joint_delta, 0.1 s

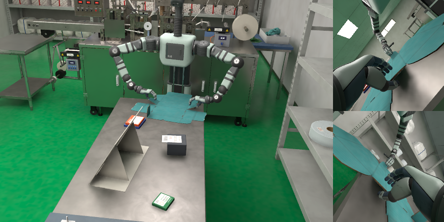R joints 78 59 36 111 -17 -30 -137, 285 -120 830, 0 54 -84, 1 84 54, 32, tips 13 16 105, 18 61 105, 3 61 105, -10 61 102. L joints 73 71 48 103 -2 -47 -145, 290 200 831, -1 -56 -83, 2 83 -56, 33, tips 12 -16 105, 18 -61 105, 3 -61 105, -10 -62 102. Torso joints 787. Base. Camera 2410 544 1814, -87 -23 -44, -27 96 3

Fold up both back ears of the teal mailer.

R544506498550527530512499t500501500i500500500m500499500r500499500 L544525496559534531506499t500499500i500499500m500501500r500500500 B500500500
